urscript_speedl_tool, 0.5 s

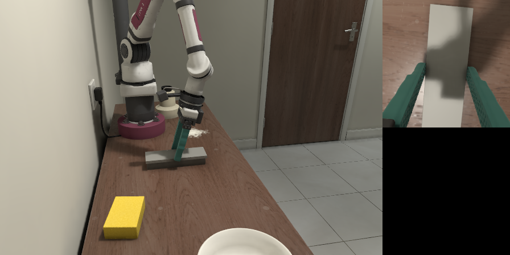R -47 381 752, -28 96 -5, -17 1 99, 56. Camera 420, -1 38 93, 100 1 0

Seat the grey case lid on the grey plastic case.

speedl(in_tool([0.000, 0.000, 0.000, 0.00, 0.00, 0.00]), a=5)
rq_move(0)
